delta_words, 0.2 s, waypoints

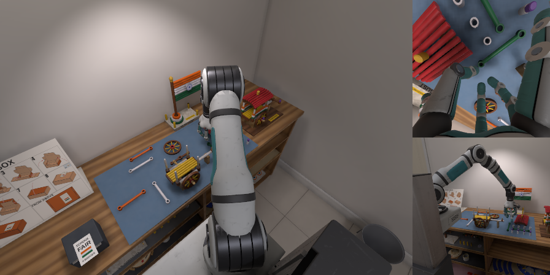R 14 799 738, 0 100 0, -79 0 -62, 26, tips 0 -21 147, 112 -36 130, 12 17 147, -12 17 147, -111 -36 131. Base. Camera 888, 0 74 67, 100 0 0

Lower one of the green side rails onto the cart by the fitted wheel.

R down 29 tipaway 0 open 1t500501500i499500500m499499500r500499500l498499498 B500500500
